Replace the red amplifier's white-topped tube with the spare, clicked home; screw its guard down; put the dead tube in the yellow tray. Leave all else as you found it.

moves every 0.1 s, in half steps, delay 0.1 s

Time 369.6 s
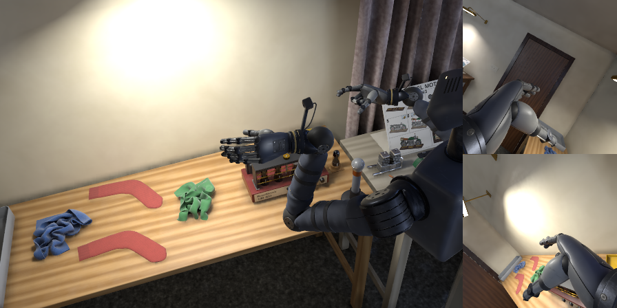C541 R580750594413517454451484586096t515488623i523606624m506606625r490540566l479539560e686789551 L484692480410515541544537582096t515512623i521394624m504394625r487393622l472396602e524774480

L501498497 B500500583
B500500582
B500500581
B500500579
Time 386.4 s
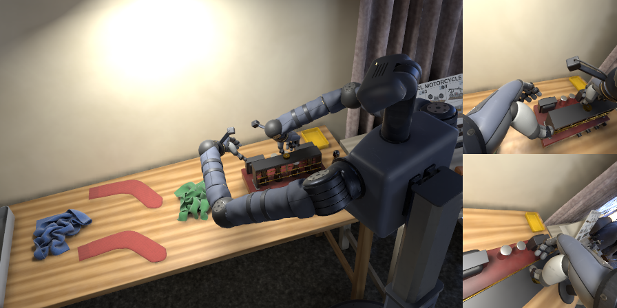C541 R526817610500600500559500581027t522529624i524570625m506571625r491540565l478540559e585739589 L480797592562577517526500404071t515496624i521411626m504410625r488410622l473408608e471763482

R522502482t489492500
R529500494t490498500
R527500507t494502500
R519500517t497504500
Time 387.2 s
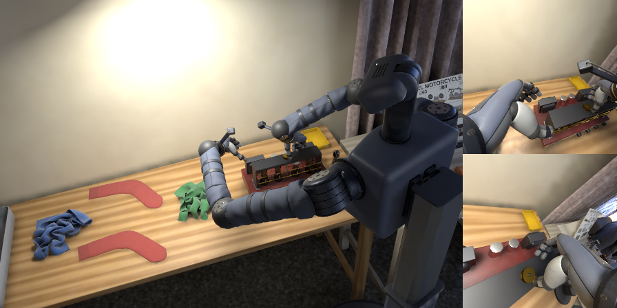C541 R532818609500600499559500581039t506516624i524570625m506571625r491540565l478540559e591738593 L480797591562577517526500404071t515496624i521411626m504410625r488410622l473408608e471763481

R480500517t511507500
R473500509t514505501
R469500495t515499501
R475502482t509495501
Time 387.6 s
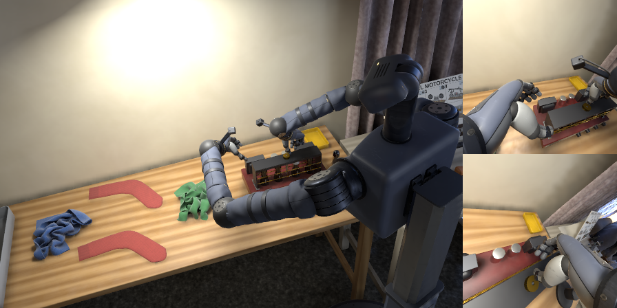C541 R530817613500600500559500581025t513531623i524570625m506571625r491540565l478540559e588738592 L480797592562577517526500404071t515496624i521411626m504410625r488410622l473408608e471763482

R486500476t504493501
R496500474t499493501
R505500476t496494501
R511502480t494494501
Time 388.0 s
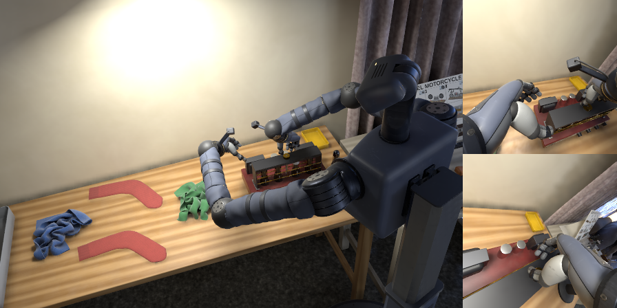C541 R526817609500600500559500581029t525526624i524570625m506571625r491540565l478540559e585739589 L479797591562577517526500404071t515496624i521411626m504410625r488410622l473408608e471763481

R520500486t492495501
R526500494t491498500
R528500504t490502500
R525500515t489507499
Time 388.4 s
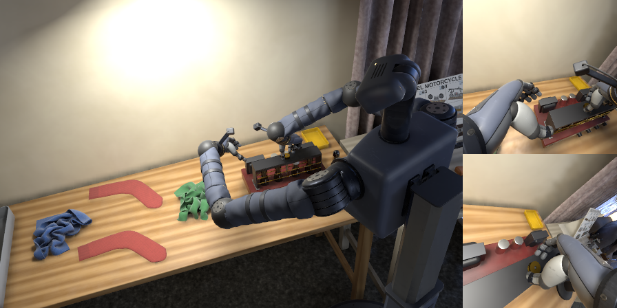C541 R528817606500600500559500581040t522516625i524570625m506571625r491540565l478540559e588738591 L479797591562576517526500404071t515496624i521411626m504410625r488410622l473408608e471763481

R519500524t492511499
R511500531t496513498
R499500531t502513499
R487498526t506511499
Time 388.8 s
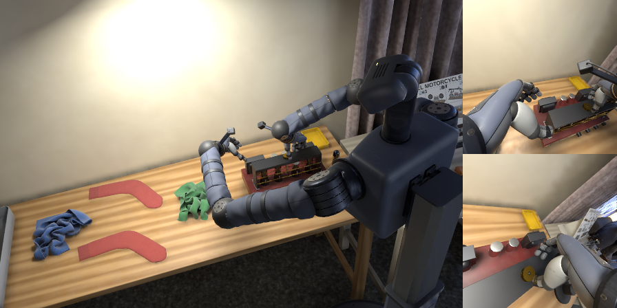C541 R532818609500600499559500581037t507518624i524570625m506571625r491540565l478540559e591738593 L480797591562577517526500404071t515496624i521411626m504410625r488410622l473408608e471763481

R479498515t509507500
R474500504t510502500
R475502494t508497501
R477502485t507493502
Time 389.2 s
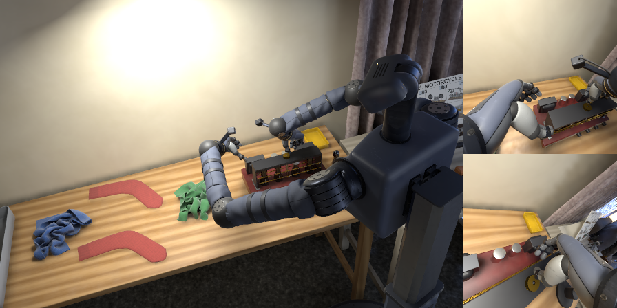C541 R529817613500600500559500581022t512533622i524570625m506571625r491540565l478540559e588738592 L480797592562577517526500404071t515496624i521411626m504410625r488410622l473408608e471763482

R484502477t504490502 L499500498
R493502472t501488503
R502502471t497486503
R508502474t493485503
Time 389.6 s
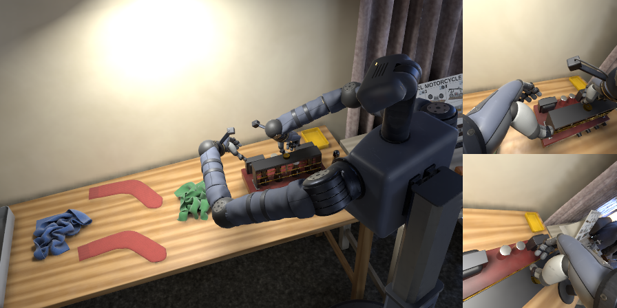C541 R526817610500600500559500581022t524533622i524570625m506571625r491540565l478540559e586739590 L480797592562577517526500404071t515496624i521411626m504410625r488410622l473408608e471763482

R509502483t490486502
Rt489492500
Rt490498499 L503498501
Rt494502499
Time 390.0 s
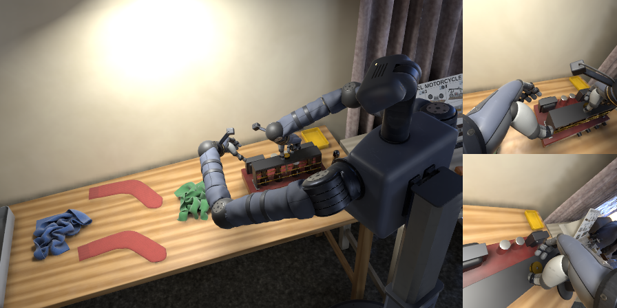C541 R527817607500600500559500581040t517516625i524570625m506571625r491540565l478540559e586739590 L479797591562577517526500404071t515496624i521411626m504410625r488410622l473408608e471763481

Rt496504499
Rt499506499
R508500498t501507500
R517500497t502507500
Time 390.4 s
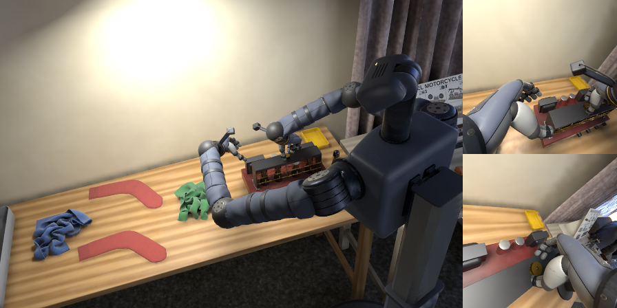C541 R527817607500600500559500581039t511516624i524570625m506571625r491540565l478540559e586739590 L479797591562577517526500404071t515496624i521411626m504410625r488410622l473408608e471763482

R523500503t502508500
R523500512t502509499
R519500521t502510499
R514500527t504511499
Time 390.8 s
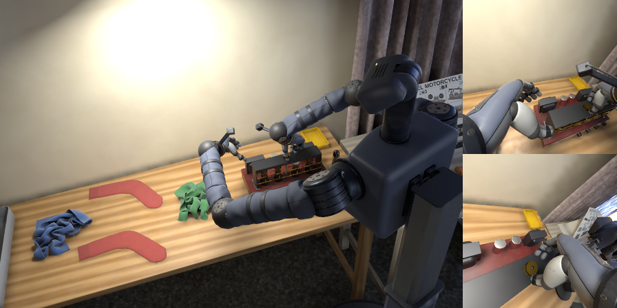C541 R530817606500600499559501581038t512517625i524570625m506571625r491540565l478540559e589738592 L479797591562577517526500404071t515496624i521411626m504410625r488410622l473408608e471763482

R504498530t506512499
R492498530t508511499
R483500522t508505499
R477500511t509501500
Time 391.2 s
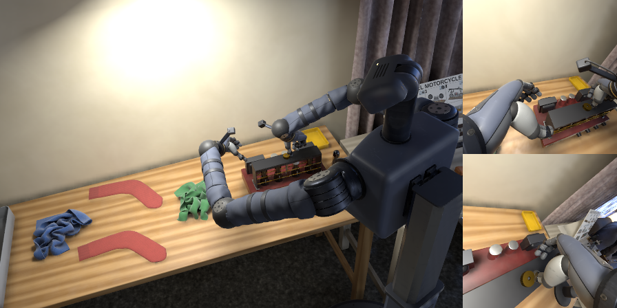C541 R532817611500600499559500581027t510528623i524570625m506571625r491540565l478540559e591738593 L480797591562577517526500404071t515496624i521411626m504410625r488410622l473408608e471763482

R477500497t503496501
R480500489t501493501
R483500482t499492501
R489502477t497490502
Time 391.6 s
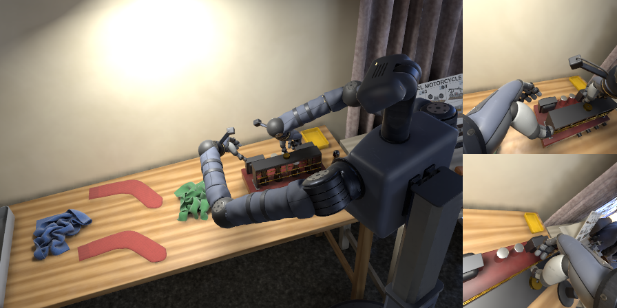C541 R527817613500600500559500581024t519532623i524570625m506571625r491540565l478540559e587739590 L480797592562577517526500404071t515496624i521411626m504410625r488410622l473408608e471763482

R495502473t495488502
R505502469t493487502
R515502475t491488501
R523500484t489493500
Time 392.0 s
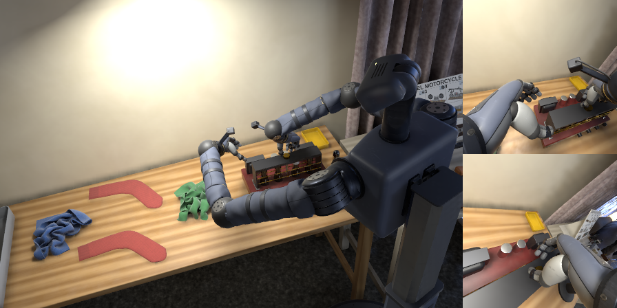C541 R526817608500600500559500581032t522523624i524570625m506571625r491540565l478540559e585739589 L479798592562577517526500404071t515496624i521411626m504410625r488410622l473408608e471763482

R527500498t491499500
R526500508t495502500
R519500517t500505500
R509500520t503507499
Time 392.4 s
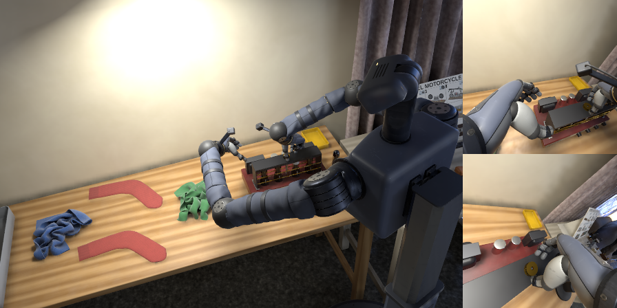C541 R531817607500600500559500581040t510515625i524570625m506571625r491540565l478540559e589738592 L480797591562577517526500404071t515496624i521411626m504410625r488410622l473408608e471763482

R504500523t505508499
R496498525t507510499
R487498526t510511500
R479500519t511509500
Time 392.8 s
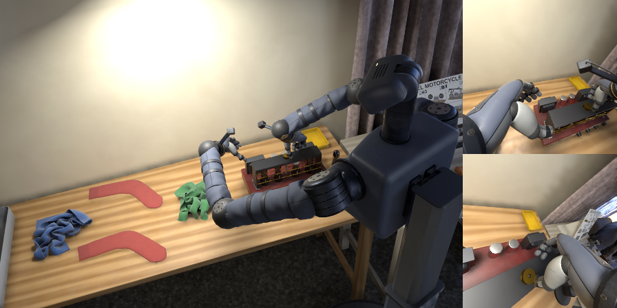C541 R532817610500600500559500581036t507520624i524570625m506571625r491540565l478540559e591738593 L480797591562577517526500404071t515496624i521411626m504410625r488410622l473408608e471763482

R472500507t514505501
R471502494t511499501
R478502483t506496501
R486500476t502494501
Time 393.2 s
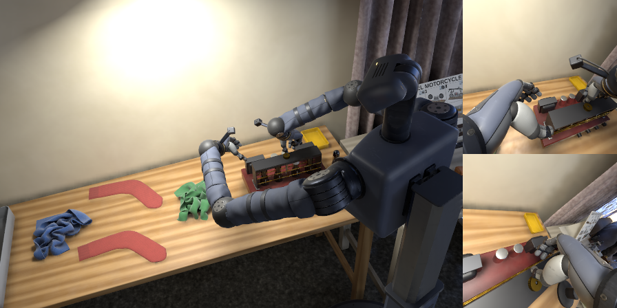C541 R528817613500600500559500581025t520531623i524570625m506571625r491540565l478540559e587738591 L480797592562577517526500404071t515496624i521411626m504410625r488410622l473408608e471763482

R495500475t498493501
R503500477t496493501
R511500480t494493501
R519500484t492494501
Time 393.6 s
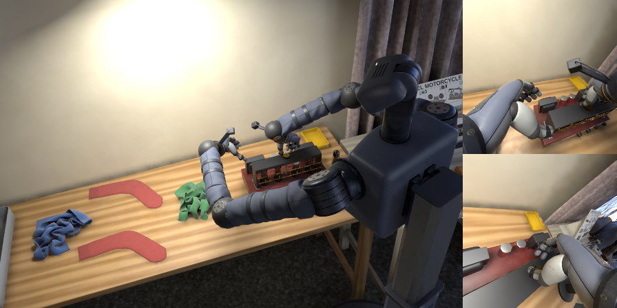C541 R526817608500600500559500581029t525526624i524570625m506571625r491540565l478540559e585739589 L480797592562577517526500404071t515496624i521411626m504410625r488410622l473408608e471763482

R525500492t490497500
R529500502t489501499
R527500514t490505499
R520500523t493509499
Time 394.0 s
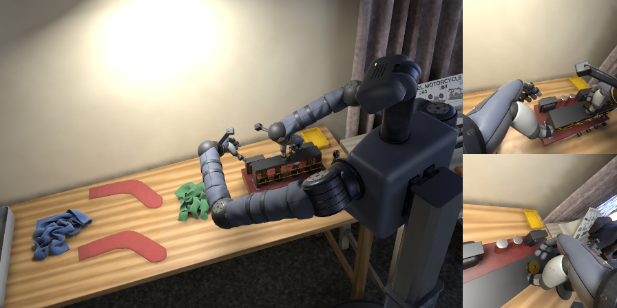C541 R529817606500600500559500581041t517515625i524570625m506571625r491540565l478540559e588738592 L479797591562576517526500404071t515496624i521411626m504410625r488410622l473408608e471763481

R510500529t497511499
R501500530t501512499
R498498532t506511499
R495498535t510508499
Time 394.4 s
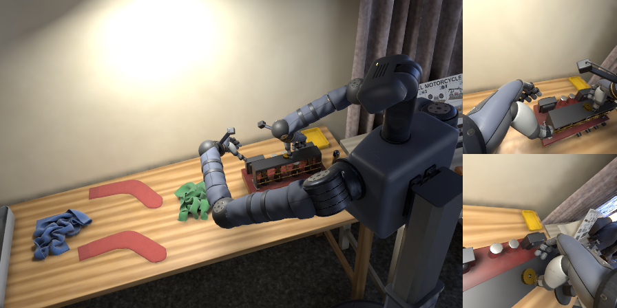C541 R532818610500600499559500581035t504521624i524570625m506571625r491540565l478540559e591738593 L480797591562577517526500404071t515496624i521411626m504410625r488410622l473408608e471763482

R479500527t511504500
R461502505t505498501i499500500r499500501
R458500480t501495501
R468498461l500499501
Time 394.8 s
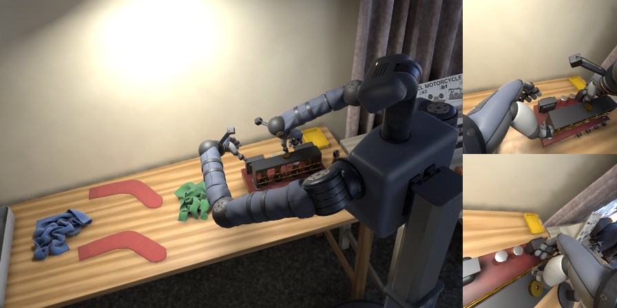C541 R526818614500600499559500581028t516527624i524570625m506571625r490540565l478540559e585739589 L480797592562577517526500404071t515496624i521411626m504410625r488410622l473408608e471763482

R490498455
R511500456
R514500473
hold
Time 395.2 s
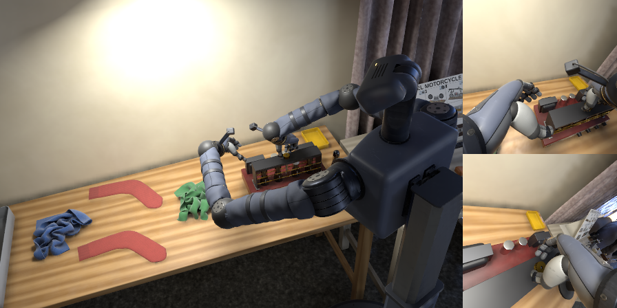C541 R524817606500600500559500581032t515524624i523570625m506571625r490540565l478539560e584739588 L479797591562577517526500404071t515496624i521411626m504410625r488410622l473408608e471763482

R502500499l501500500
hold
Rt500501500i500499500m500498500
Rt500504500i500496500m500495500
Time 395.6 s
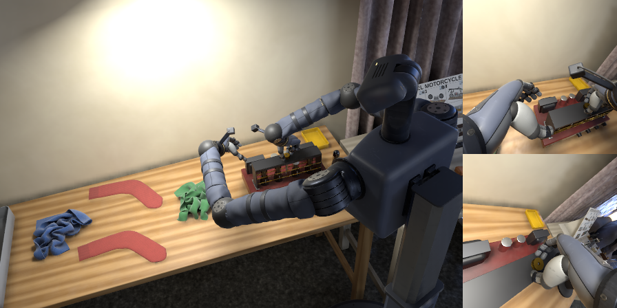C541 R525817605500600500559500581032t515524624i523570625m506571625r490540566l479539560e584739589 L479797592562577517526500404071t515496624i521411626m504410625r488410622l473408608e471763482

hold
R500500500i500496500m500495500
Rt500498500i500496500m500496500
Ri500496500
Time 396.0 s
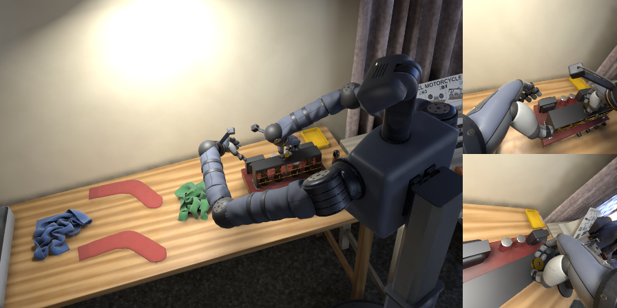C541 R525817605500600500559500581025t515526624i523566625m506565625r490540566l479539560e584739589 L480797592562577517526500404071t515496624i521411626m504410625r488410622l473408608e471763482

Rt500505499i500500499m500499499
Rt501510498i500498499m500497498r500501498l500500498
Rt501513498i499497499m500496498r500500497l501500497
Rm500495498
Ri499495499m500494498r500500497l501501497
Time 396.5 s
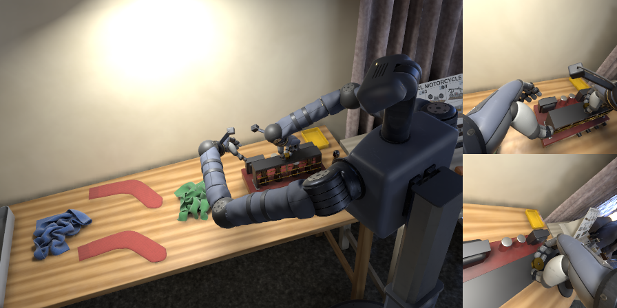C541 R525818604500600500559500581022t515527624i524564625m506564625r490540564l479539558e584739589 L480797591562577517526500404071t515496624i521411626m504410625r488410622l473408608e471763482

Rt501512497i500494499m500493498r500500497
Rm500492498l500500498
R500496500t501513497r500501497l500500498
R500494500l500500498
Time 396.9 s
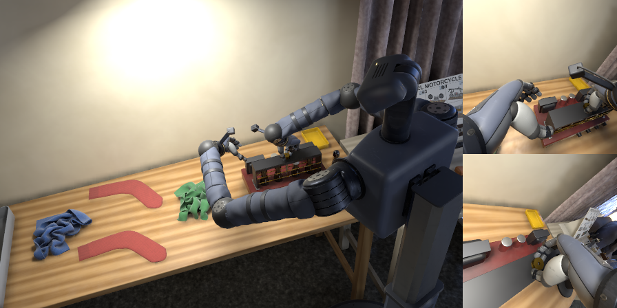C541 R525817605500600500559500581021t515527624i524563625m507563625r490540561l479540555e584739589 L480797591562577517526500404071t515496624i521411626m504410625r488410622l473408608e471763482

R500494500500478500500t501514496i499494498m499492497r500501497l500501498
R500492500500450500500t501516495i498493497m499491496r500501498l500501498
R501492502501428502500i498493498
R501492502501414502500r500501499l500501499
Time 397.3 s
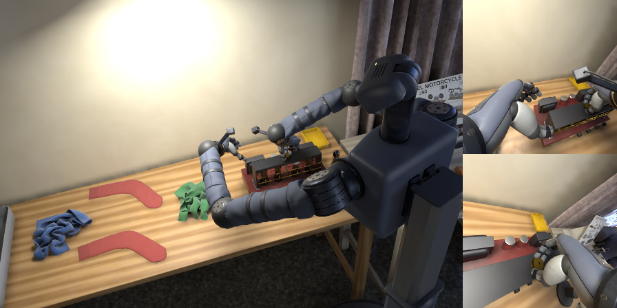C541 R525817604500600500543500590020t516528624i524563625m506563625r490541557l478540552e587736591 L479797592562577517526500404071t515496624i521411626m504410625r488410622l473408608e471763482

R501492502500404500500r500501499l500501499
R501492502500400500500
R502494499500430500500
R502496499
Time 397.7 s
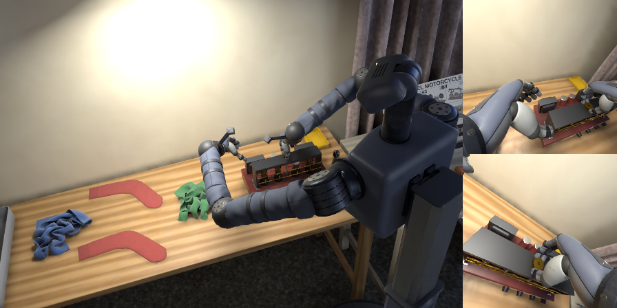C541 R525816605500600500469500595020t516528624i523563625m506563625r490542556l478542551e602728600 L480797591562577517526500404071t515496624i521411626m504410625r488410622l473408608e471763482

R500498500498496501500
hold
R500500500500500500500
hold
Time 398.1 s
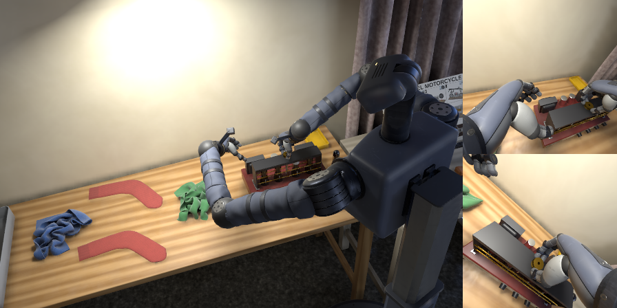C541 R525816605500600500464500593020t516528624i523563625m506563625r490542556l478542551e603728600 L479797592562577517526500404071t515496624i521411626m504410625r488410622l473408608e471763482

Rt499516495m500493497r499501500
R502492499
R502482499
R504478484
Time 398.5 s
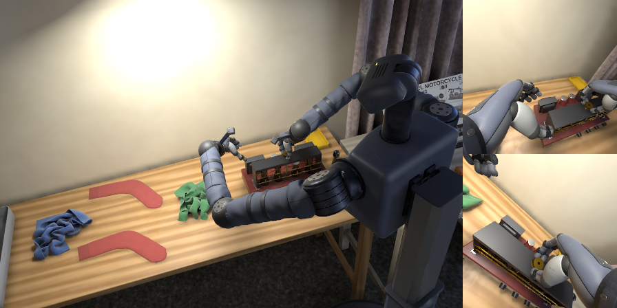C541 R525815604500600500464500593020t516528624i523563625m506563625r490543556l478542551e603727600 L480797592562577517526500404071t515496624i521411626m504410625r488410622l473408608e471763482

R508480458 L503500501
R512490430500502500500 L522504506
R515504412500504500500 L547510512e503502505
R518516404500504500500 L572518520
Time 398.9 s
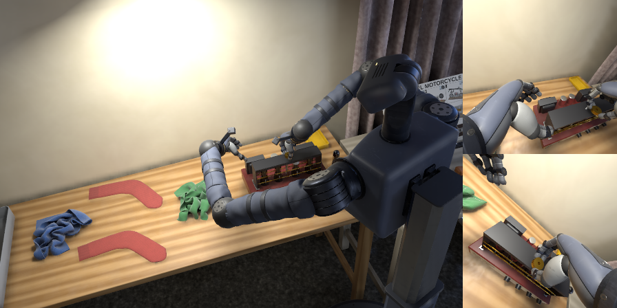C541 R527811596500600500464500593020t515528624i523563625m506563625r489543556l478542551e602725600 L481798592562577517526500404071t515496624i521411626m504410625r488410622l473408608e472763482

R518524404500504500500 L588522527
R517542411499504498500 L598526528
R515560424 L601524529
R511578445500502500500 L599524530
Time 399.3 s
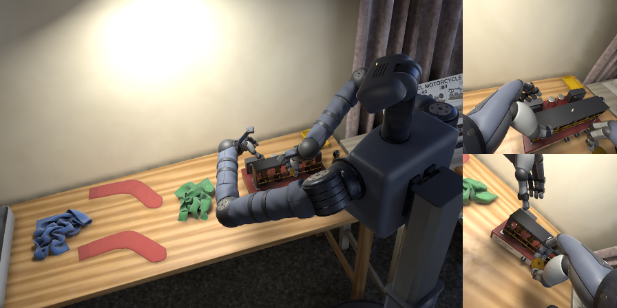C541 R530817576500600500467500595020t515528624i523563625m506563625r489543556l478542551e594731596 L499802597562577517526500404071t515496624i521411626m504410625r488410622l473408608e475766485

R506592466 L597526531
R503600485 L584538525e528520532
R502602496e502578476 L567552519
R500594500e515584477 L537554511
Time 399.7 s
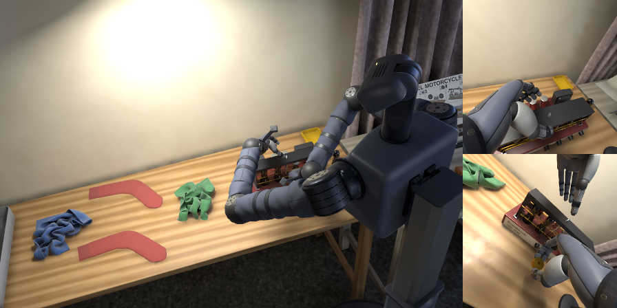C541 R532837567500600500468500595020t515528624i523563625m506563625r489543556l478542551e588745590 L520809603562577517526500403071t515496624i521411626m504410625r488410622l473408608e481771492

R500582500t499515496e514570476 L514550504t500497500i500501500m500503500r500503500l500505501
R500560500 L500542500t500489500i500510500m500511500r500511500l500515501
R500542500 L497532499t500488500i500511500m500512500r500512500l500510501
R500532500 L499520498t500489500i500511500m500511500r500510500l500505500
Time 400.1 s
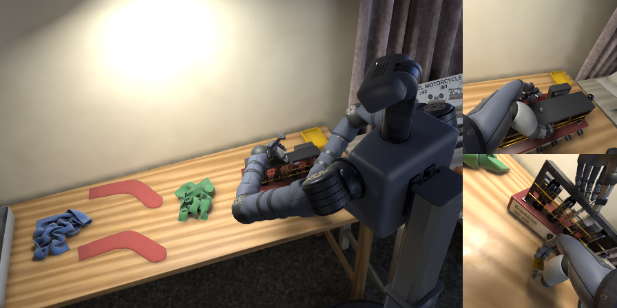C541 R532855567500600500468500595020t514528624i523563625m506563625r489543556l478542551e590760585 L525820605562577517526500404063t515492624i521414626m504414625r488414622l473415609e485775494

R502528499t500513497i500494498m500493498 Lt500497500i500499500m500499500r500502500l500499500
R501516502t500506499i500498499m500497499 Lt500486498i500503499m500500499l500501500
Rt500499500i500501500m500501500 Lt501474495i499509498m500503498
Rt500498500i499502501m500502500 Lt501473495i499512499m500506499
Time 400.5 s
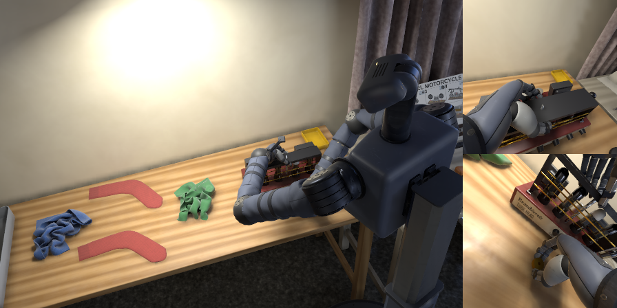C541 R532861567500600500468500595021t514528624i524563625m506564625r489543556l478542551e590763582 L525822604562577517526500404053t516487624i521419626m504419625r488422622l473420609e486775494

R500498500t500497499i499503500m500503499 Lt501471494i500516498m500511499r500502500l500503500
Rt500497500i500504500m500504500 Li500517498r500504500
Rt501493500i500509500m500509500r500499502l500499503 Lm501510498l499503500
Ri501508500r500498506 Lt501471493l499503501
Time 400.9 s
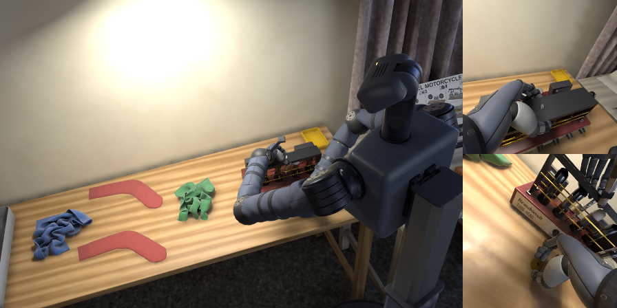C541 R532860567500600500468500595028t514524624i523566625m506567625r489543556l478542551e590763582 L525822604562577517526500403049t516485624i521420625m503422626r488424622l473421609e486775494

Ri500506500r500499505l501498506 Ll499504501
hold
Ri500501500r500500502l500500503 L500486500l500502500
Rr500500502l500500502 L500470500
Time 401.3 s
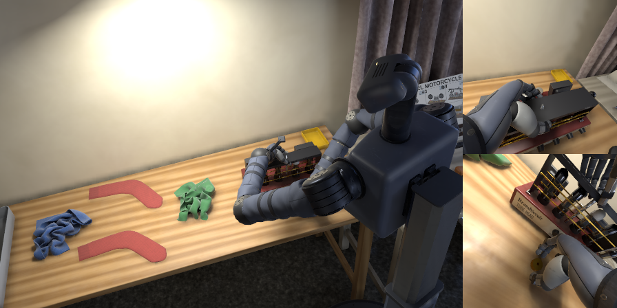C541 R532860567500600500468500595041t515519624i523575625m506575625r490541562l478539557e590763582 L525822604562577516526500403049t516485624i521420625m504422626r488426622l473423609e486775495

Rr500500502 L501448502
Rr500500502 L500436500
Rl501500501 L499418498
R502496499t500497500i500503500m500503500 L500398500
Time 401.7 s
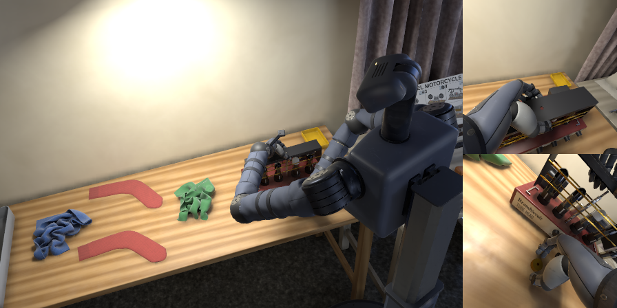C541 R532860567500600500468500595042t515518624i524575625m506575625r490541564l478539558e590763582 L525813604562577517526500404049t516485624i521420625m504422626r488426622l473423609e484773494

R500476500r500499501 L500388500
R500450500 L499390498e474452511
R502424499 L480402493
R502404499500498500500r500500501 L451418485
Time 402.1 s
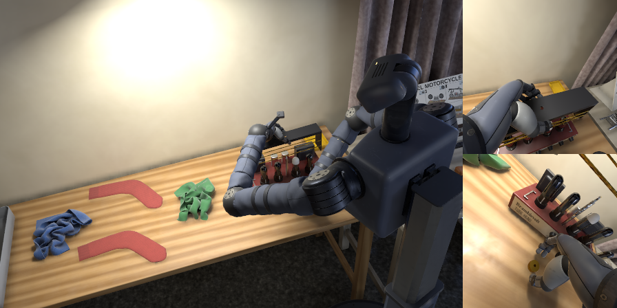C541 R532855567500600500468500595047t515516624i524578625m506578625r490540565l479539559e590760585 L525790604562577517527500404049t516485624i521420625m504422626r488426622l473423609e478764495

R499396498500496500500 L421452477
R499396498499494498500 L402484472
R499396503499494498500 L393504468
R501396509500492500500 L393506468
